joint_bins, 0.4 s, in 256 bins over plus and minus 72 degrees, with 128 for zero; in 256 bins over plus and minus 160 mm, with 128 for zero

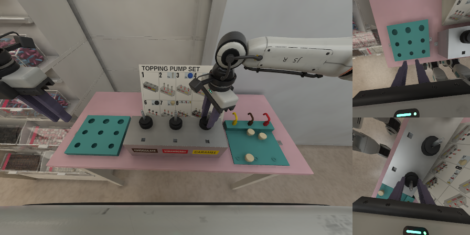R joints 99 35 -97 107 -83 86 143, 425 -122 140, 0 0 -100, 95 32 0, 41. L joints 111 77 -97 112 -81 101 -146, 385 384 207, 0 0 -100, -3 -100 0, 28. Torso joints 354. Base. Head 0 52. Camera 145 0 514, 61 0 -79, 0 -100 0

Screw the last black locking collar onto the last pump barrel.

128 128 128 128 128 128 128 125 128 128 128 128 128 128 128 55 128 128 128 128 128 128
